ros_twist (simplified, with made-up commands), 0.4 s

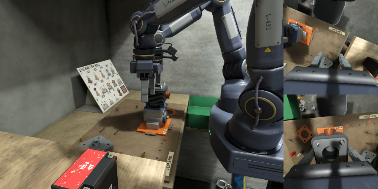R 428 -51 1006, 0 0 -100, 0 100 0, 106. L 408 190 1050, 0 -1 -100, -28 96 -1, 56. Base. Camera 242 742 1242, 29 -91 -31, -95 -30 -1

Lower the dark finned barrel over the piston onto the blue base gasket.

right_twist: {linear: {x: 0.000, y: 0.000, z: -0.062}, angular: {x: 0.00, y: 0.00, z: 0.00}}
right_gripper: {position: 0.094}
left_twist: {linear: {x: 0.000, y: 0.000, z: 0.000}, angular: {x: 0.00, y: 0.00, z: 0.00}}
left_gripper: {position: 0.056}
cmd_vel: {linear: {x: 0.000, y: 0.000}, angular: {z: 0.000}}
